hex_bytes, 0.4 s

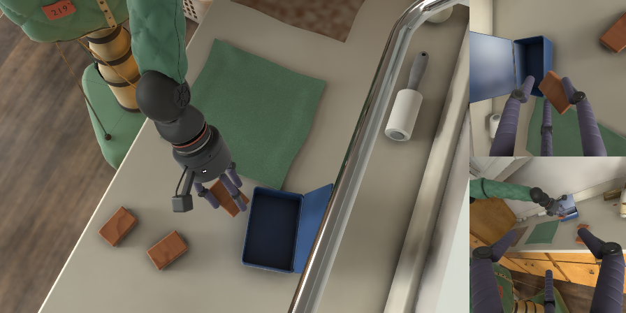R -483 506 242, 98 18 0, 2 -10 -99, 102. L -20 699 173, 37 84 -39, -92 27 -28, 52. Camera 802, -2 94 34, 100 2 0

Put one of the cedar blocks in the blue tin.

80080080080080080000196969397EA19825522A13
